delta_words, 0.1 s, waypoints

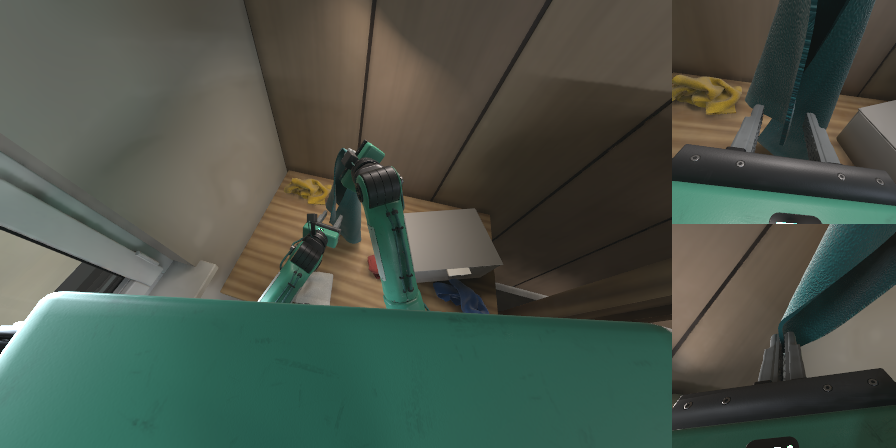R 38 420 484, -22 38 90, -55 71 -44, 4. L -12 646 431, 34 34 88, 93 -1 -36, 46. Base. Head 3 58. Camera 1702, 0 85 53, 100 0 0

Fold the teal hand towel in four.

R right 0 tipaway 0 open 2 L close 12 E499500
